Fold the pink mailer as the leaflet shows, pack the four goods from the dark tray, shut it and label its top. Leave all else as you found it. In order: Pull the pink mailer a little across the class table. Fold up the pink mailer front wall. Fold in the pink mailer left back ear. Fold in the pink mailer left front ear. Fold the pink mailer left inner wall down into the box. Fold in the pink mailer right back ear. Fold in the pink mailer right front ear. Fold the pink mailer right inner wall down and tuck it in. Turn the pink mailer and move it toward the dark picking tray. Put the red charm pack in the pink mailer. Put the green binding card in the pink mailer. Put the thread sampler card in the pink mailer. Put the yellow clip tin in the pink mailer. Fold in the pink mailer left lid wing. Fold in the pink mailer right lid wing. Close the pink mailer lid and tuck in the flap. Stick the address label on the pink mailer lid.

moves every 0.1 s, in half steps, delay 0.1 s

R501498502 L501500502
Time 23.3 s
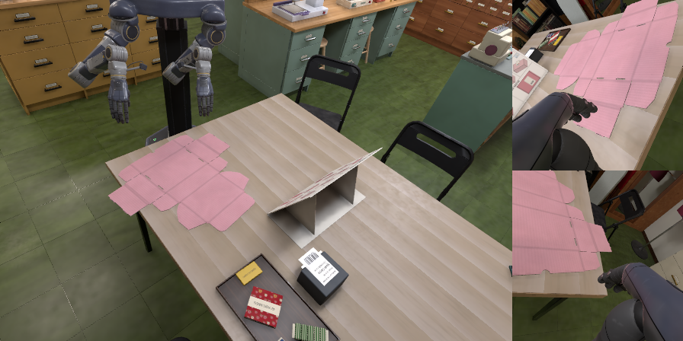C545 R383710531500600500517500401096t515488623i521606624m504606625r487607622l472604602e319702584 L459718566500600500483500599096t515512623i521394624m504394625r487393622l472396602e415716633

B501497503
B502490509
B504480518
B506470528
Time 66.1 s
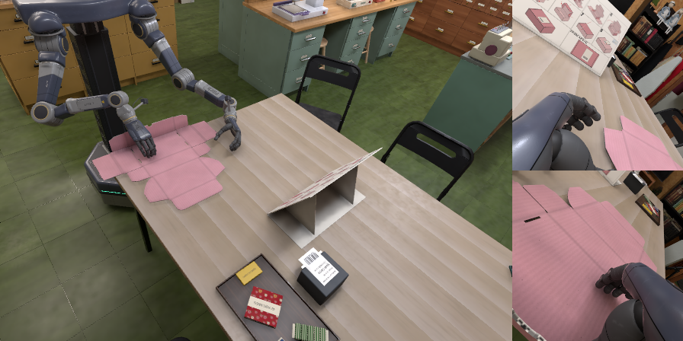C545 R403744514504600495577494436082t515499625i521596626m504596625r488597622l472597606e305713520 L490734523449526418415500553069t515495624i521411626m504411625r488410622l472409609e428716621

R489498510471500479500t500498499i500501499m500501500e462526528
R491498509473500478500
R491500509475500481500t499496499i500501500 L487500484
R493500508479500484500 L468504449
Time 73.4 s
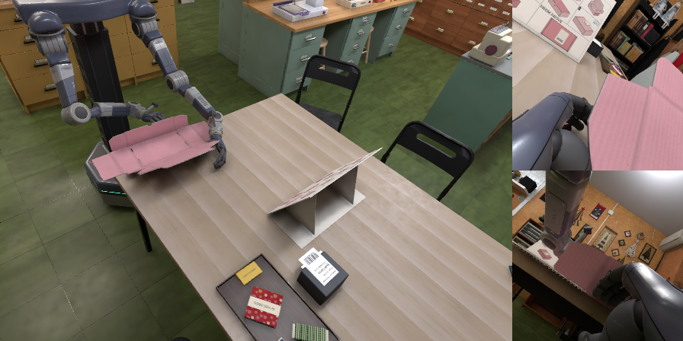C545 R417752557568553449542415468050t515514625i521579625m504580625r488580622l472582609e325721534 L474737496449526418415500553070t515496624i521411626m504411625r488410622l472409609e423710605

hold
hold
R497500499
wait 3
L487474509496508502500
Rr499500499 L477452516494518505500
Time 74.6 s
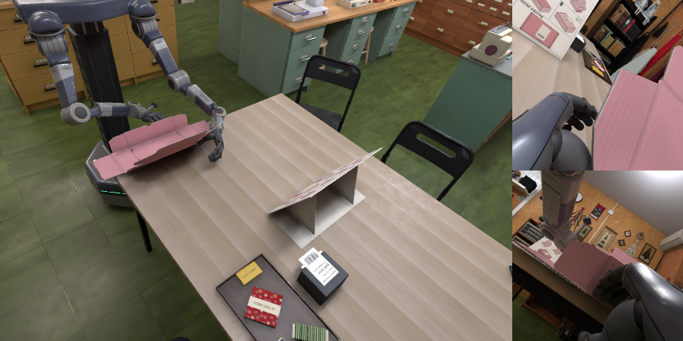C545 R417752557568553449542415468050t515514625i521579625m504579625r487580621l472582609e325721534 L468728500436518425424500565070t515496624i521411626m504411625r488410622l472409609e425711608

L465468533507522492500e511510530
L464474540512512487500
L461482542517506480500
L462490539521502476500
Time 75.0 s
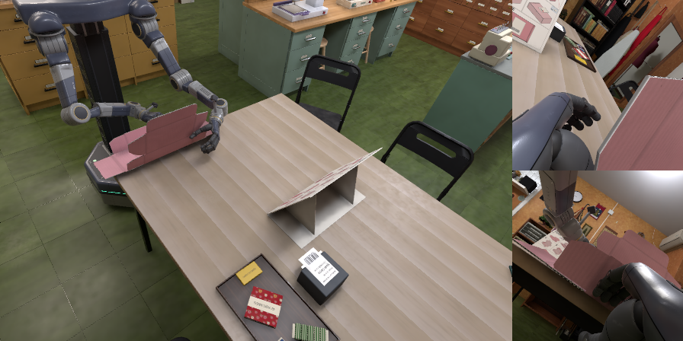C545 R417752557568553449542415468050t515514625i521579625m504578625r488580622l472582609e325721534 L461721507427525437435500576069t515495624i521411626m504411625r488410622l472409609e426714614

L461502533522500473500
Rm499502500 L462512526522500473500
L465524520522502473500t500502500
Rr499502500 L469534513522502473500
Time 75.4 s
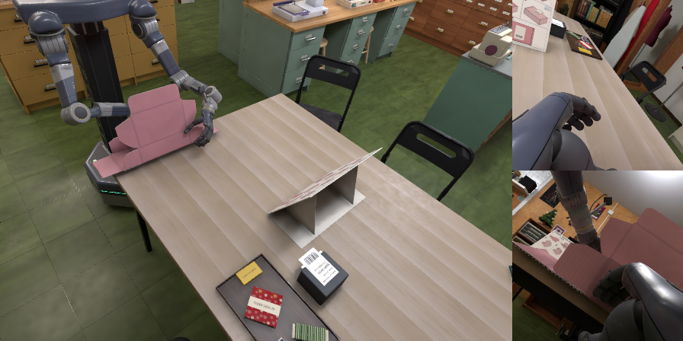C545 R417752557568553449542415468050t515514625i521579625m504578625r488578622l472582609e325721534 L453723515434549444435500576068t515494624i521411626m504411625r488410622l472409609e424720623

L473540509522502473500
L479538506521500474500t499503500
Rm501500500r500502500 L479528508521500474500
Rr500502500 L479516511521502474500t499505500
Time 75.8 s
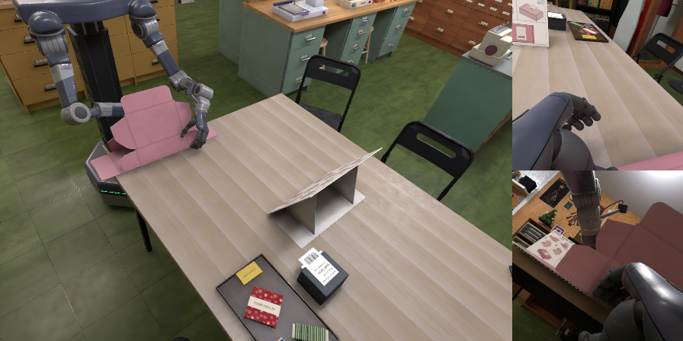C545 R417752557568553449542415468050t515514625i521579625m503580625r487579621l472582609e325721534 L449732518446570454435500576067t516493625i521411626m504411625r488410622l472409609e422722625

L481512512520500477500t499505500
Rm500499500 L485514510517500480500t498506500
Rr500502500 L488516508511500486500
L491520504505502493500t496508499
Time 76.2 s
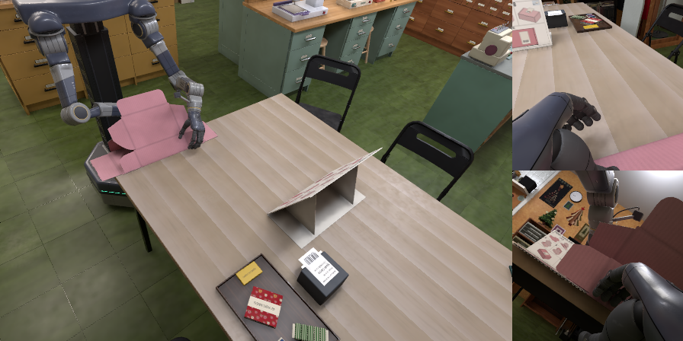C545 R417752557568553449542415468050t515514625i521579625m504580625r487579621l472582609e325721534 L446735520460585465435500576066t518492625i521411626m504411625r488410622l472409609e422722625

L492520502t494510499
L493518499501502502500t493511498
Rr500502501 L500506496492500511500t491512498e501500506
L508494494483500520500t491512498
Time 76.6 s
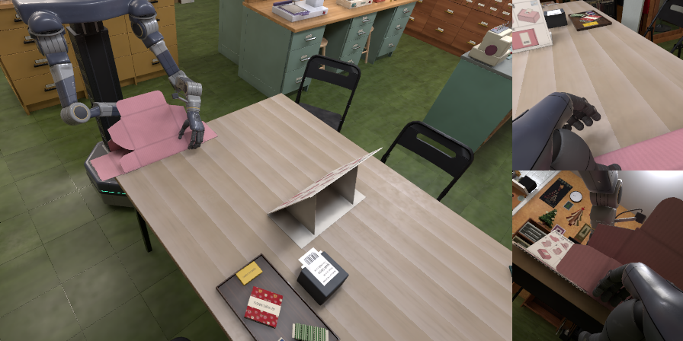C545 R417752557568553449542415468050t515514625i521579625m504579625r487580621l472582609e325721534 L446736521461586467436500577066t520492625i521411626m504411625r488410622l472409609e422722625

L515486490479500521500t491511498
Rr500503501 L521484483478500522500
L522486478477500525500
L525490474477500525500t498502500
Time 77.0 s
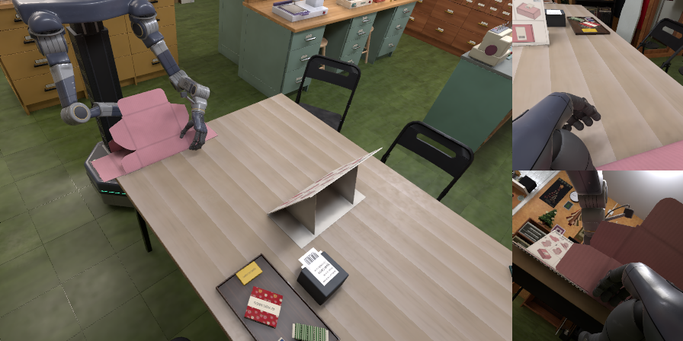C545 R417752557568553449542415468050t515514625i521579625m504579625r487580622l472582609e325721534 L449733517448574457436500577075t511501623i521411626m504411625r488410622l472409609e423721625

Rr500502500 L527494473478498522500t500500501
L525500474479498521500t502498501
L521504476484498517500t502497500
L520506477491498509500t503496500
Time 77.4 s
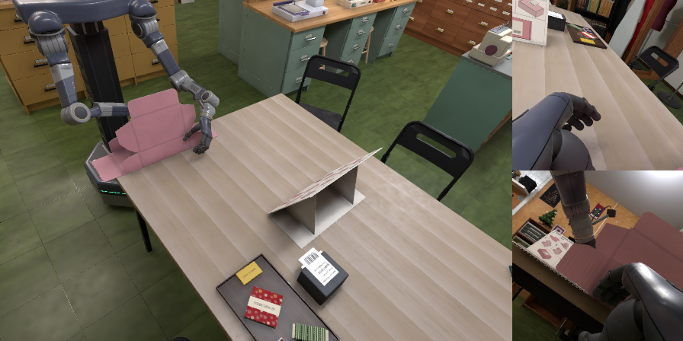C545 R417752557568553449542415468050t515514625i521579625m504579625r488580622l472582609e325721534 L454732511436556447436500577076t511502624i521411626m504411625r488410622l472409609e424718620

L518508478496500504500t503497500
L514508479t503497500
L512510483
Rr500500499 L511512486
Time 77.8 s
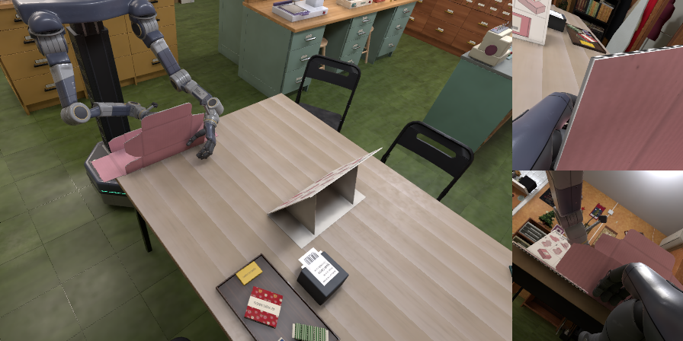C545 R417752557568553449542415468050t515514625i521579625m504579625r488581622l472582609e325721534 L458734506433550445436500577071t514497624i521411626m504411625r488410622l472409609e426714615

L504506491
L501500497t500500501
Rr500499500
hold
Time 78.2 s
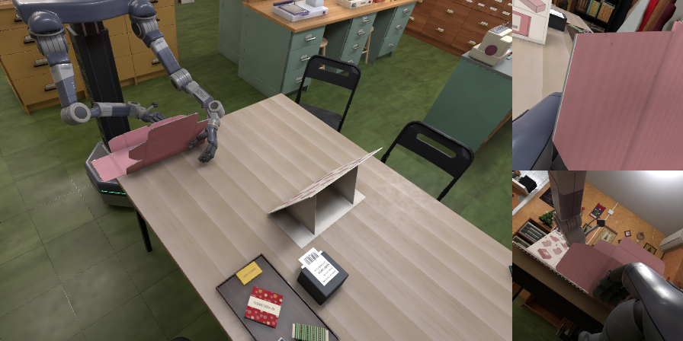C545 R417752557568553449542415468050t515514625i521579625m504579625r488581621l472582609e325721534 L460735503433550444436500577070t515496624i521411626m504411625r488410622l472409609e427711612

hold
R483486520
R469468536501500502500
R469436527507500510500e493490481
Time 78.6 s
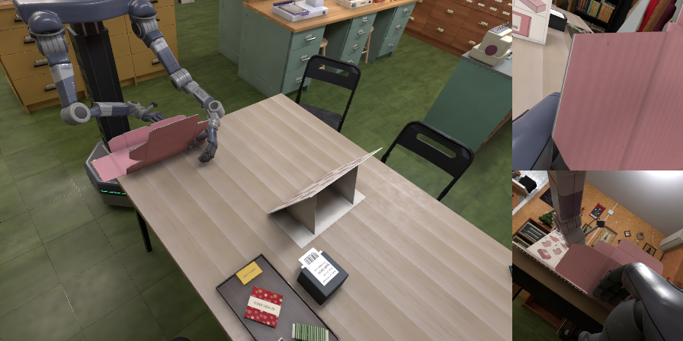C545 R416751559568553449542415468050t515514625i521579625m504579625r488580621l472582609e324721534 L460736503433550444436500577070t515496625i521411626m504411625r488410622l472409609e427711612

R479410511514500520500e495480469
R497416504514500520500e502484481
R513436509512500514500e515494499 L504500504t500498500i500502500m500504500r500504500l500505501
R521446512508500512500 L539504525501500497500t500492500i500503500m500505500r500505500l500506501
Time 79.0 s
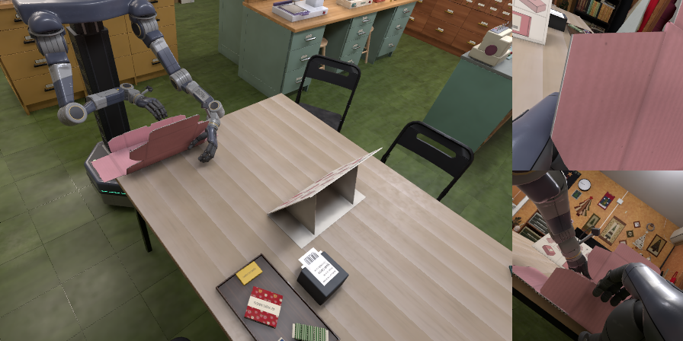C545 R411735563561565454552424461050t515514625i521579625m504579625r488580621l472582609e324719531 L460736503434550444436500577070t515496625i521411626m504411625r488410622l472409609e427711612

R526444512508498512500 L572510546503500496500t500497500m500505500r500505500l500505500
R542432504513500518500e547482510 L563516554503500496500t500497500i500503500m500505500r500505500l500503500
R553426494515500521500e563470509 L534520550503502496500t500498500i500503500
R538446474514498520500e534472492 L513512530i500504500
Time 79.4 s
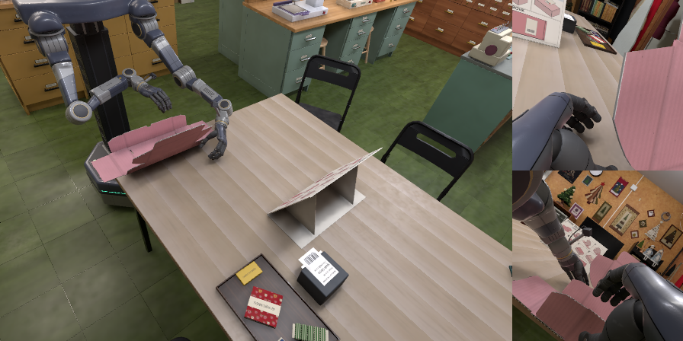C545 R418722564552575460560434455050t515514625i521579625m504579625r488580621l472582609e332717533 L472738511434552445436500577061t515491625i521414626m504416625r488416622l473416609e432707613

R517474449513498516500e497482477 L501502511t500497500
R508488436512500514500e481488471 Li500501500m500501500
R505492435511500513500e479488472 Lt500492499i500504499m500503499
R496494435511500513500e474490471 Lt501486498i500507499m500504499
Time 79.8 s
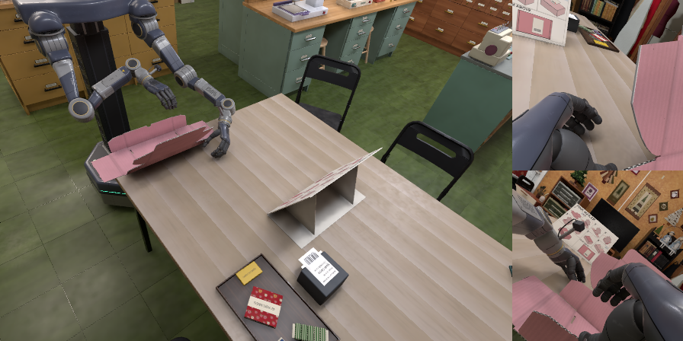C545 R424715555541586469569448450050t515514625i521579625m504579625r488580621l472582609e335712530 L474740515435553446437501577055t515488625i521417626m504419625r488418622l474416609e433707614

R487496433512500514500e468492471 Lt500501500i500501500m500499500
R481496431512500514500e464492473 Ll498501500
R479496432512500514500e465490475 Ll497501500
R474498439510500515500e467492479
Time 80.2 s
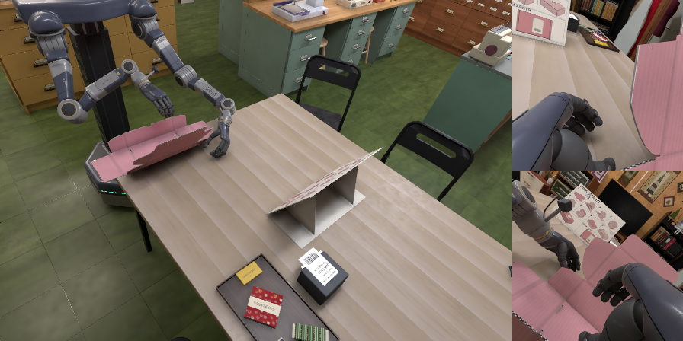C545 R422715541531592477574461446050t515514625i521579625m504579625r488580621l472582609e328710523 L474740515435553446437501577049t515484624i521420625m504419625r488418622l474416609e433708614

R466498445510500515500e468492480 Li500499500l496501500
R462498447510500515500e468492480
R461500448512500514500e469492482
R454512445514500520500e465494484
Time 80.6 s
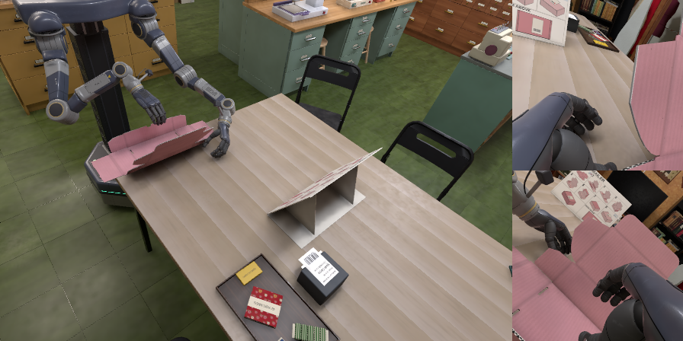C545 R415714528521597485578474443050t515514625i521579625m504579625r488580621l472582609e321708519 L473740515435553446437501577053t515488625i521419626m504419625r488418622l474416609e433707614

R453528443516500523500e463498489 Ll496501501
R471556452513500518500e467510501 Ll496502501
R491582464508500512500e473524513
R500596473507500510500e481528521
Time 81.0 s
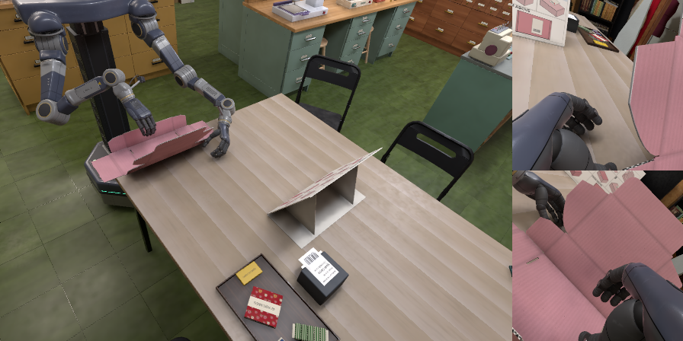C545 R406722517506600496581492442050t515514625i521579625m504579625r488580621l472582609e313708517 L473740515435553446437501577054t515488625i521419626m504419625r488418622l473416609e433707614

R502596477506500508500e486526521
R502574486503500505500
R498548496
R498532501
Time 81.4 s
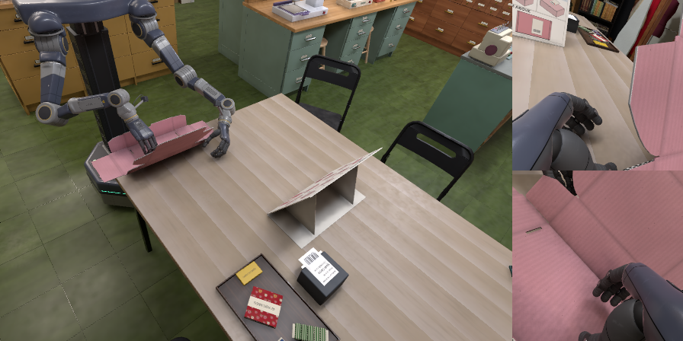C545 R406742512500600500581501442050t515514625i521579625m504579625r488580621l472582609e309714521 L473740515435553446437501577054t515488625i521419626m504419625r488418622l473416609e433708614

R498526501 Ll496502500
R498524501i500501500 Ll496502500
Ll496502500
Ri500502500m500501500 Ll496501501
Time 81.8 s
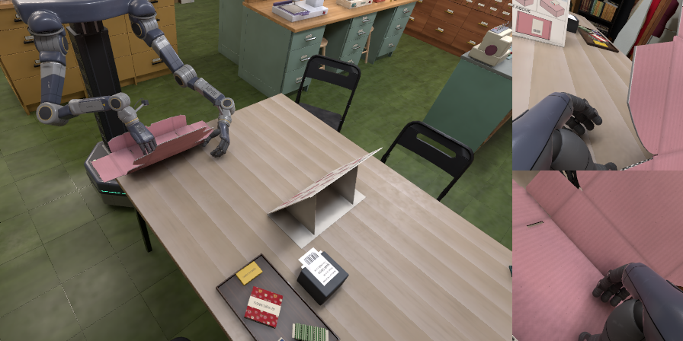C545 R406745511500600500581500442050t515513624i521578625m504579625r488580621l472582609e309715523 L473739516435553446437501577054t515488625i521419626m504419625r488418622l472417609e433707614

Ll496502501
Rt499502500 Ll495501501
Ri500503501 L499502503
Rt499503500m500502501 L497498513l495500500
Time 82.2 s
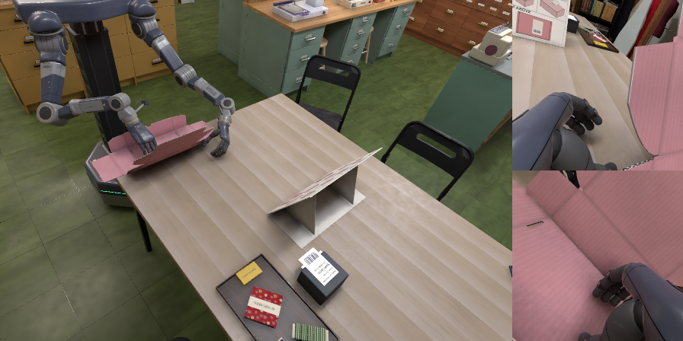C545 R406745511500600500581500442050t515513624i521578625m504579625r488580621l472582609e309715522 L473739516435553446437501577054t515488625i521419626m504419625r488418622l472417610e433707614

Ri501504501 L495492525501498502500
L488482533
L476472532l499500500
Rt499504500i501505500 L465472524l503499500e486530538
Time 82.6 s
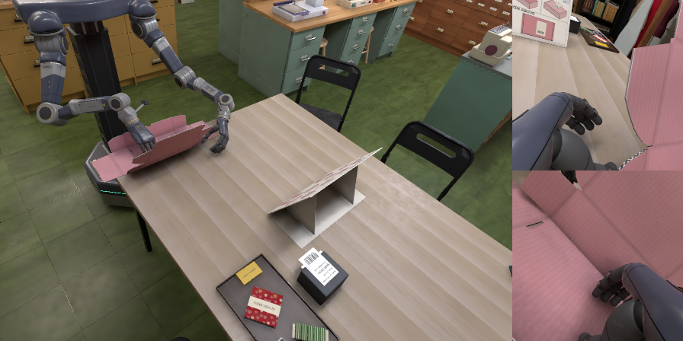C545 R406745511501600500581499442051t515513624i521577625m504579625r488580621l472582609e309715523 L471736521435553445436501577053t515487625i521419626m504419625r488418622l467417610e431713620

L459476516l504499500e485526532
Ri501506500 L455482509499502503500t501501499l504499499e477526521
Rt499505501 L452490502497502504500e473526513
Ri500504501m500502501 L447498497497500504500
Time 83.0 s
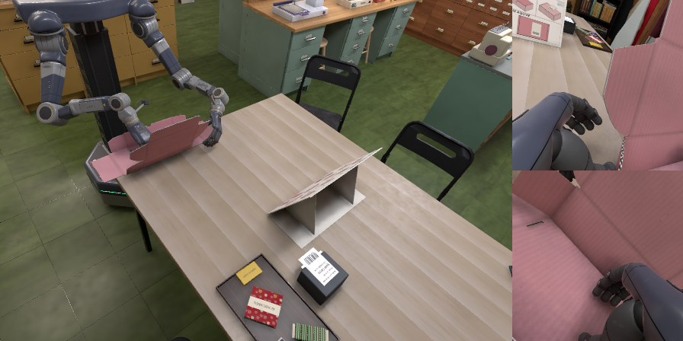C545 R406745511500600500581500442052t515513624i521580625m504579625r488580621l472582609e309715523 L462732525435552445436501577052t514486624i521419626m504419625r488418622l472416609e426719627

L449506496498500505500t501500500r500503500l500503500
L454512494496500506500t501495500i500503500m500501500
R496524502t500505500i500501500 L462512490495500507500t501489500i500506500m500503500r500505500l500505500
L470512490495500507500t502482498i500510499m500505499
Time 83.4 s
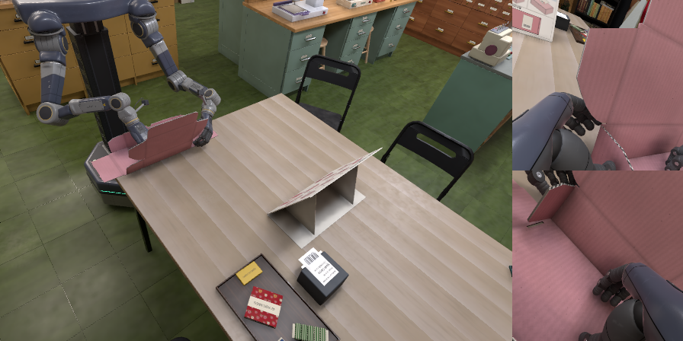C545 R406744512500600500581500442052t515514625i521582626m504580625r488580621l472582609e309715522 L451733524433548444436500577049t515484624i521420626m504419625r488421622l472419609e419725629

Rt500505499i499500500 L476512492495500507500t501485498i500509499m500506499r500505500l500505500
L479510490496500504500t501484496i500510498m500506499
Ri499499500 L482508491497500504500t501490498
L485508492i500509499m500506500r500506500l500506500
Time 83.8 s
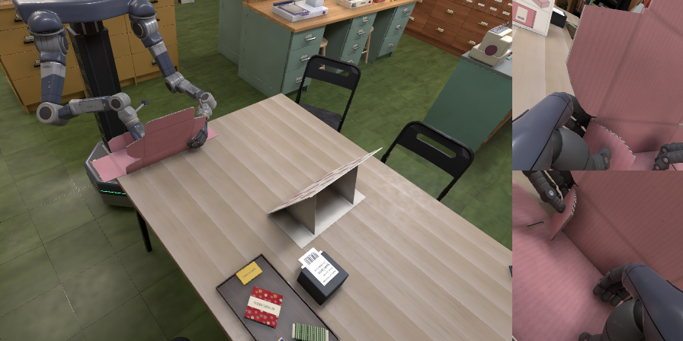C545 R406745512501600500581500442052t515513624i521582626m504580625r488580621l472582609e309715523 L446735522431543442436500577025t516467621i521428625m504426624r488426622l472424609e415727630

Rt500506500i500498500 L487506491t500503502i500505500m500503501r500506500l500506500
L488504490i500504500
Rt500507500i499497500 L491502491t500501501i500503500m500501500
L496502491t500501500i500501500m500500499r500501500
